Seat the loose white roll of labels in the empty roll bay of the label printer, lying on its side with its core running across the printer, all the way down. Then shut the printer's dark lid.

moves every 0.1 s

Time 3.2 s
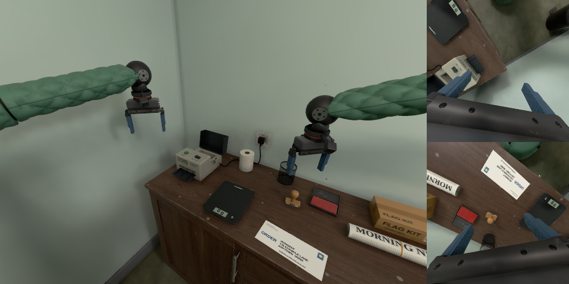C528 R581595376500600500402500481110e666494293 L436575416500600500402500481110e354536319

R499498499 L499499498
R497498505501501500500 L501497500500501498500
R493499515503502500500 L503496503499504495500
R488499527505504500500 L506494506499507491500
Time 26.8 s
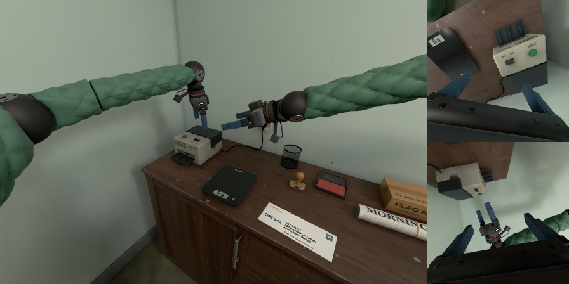C528 R516558400420538545451500413110e656490306 L487575439509599514464490593110e392534342

hold
hold
hold
hold
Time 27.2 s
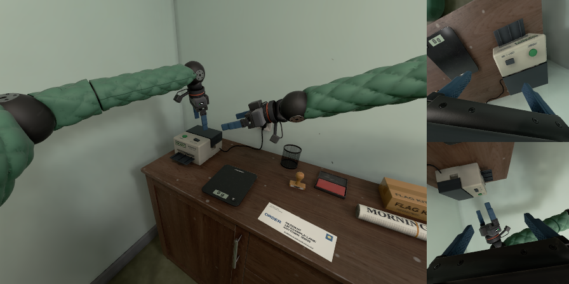C528 R516558400420538545451500413110e656490306 L487576439509599514464490593110e392534342

hold
hold
hold
hold
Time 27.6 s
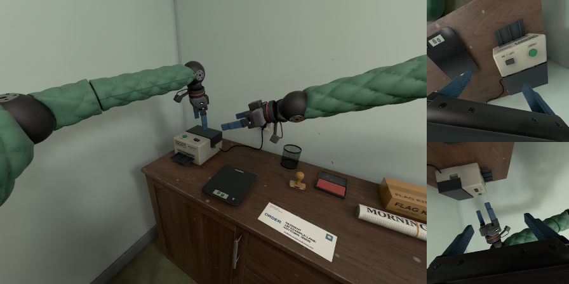C528 R516558400420538545451500413110e656490306 L487575439509599514464490593110e392534342

done
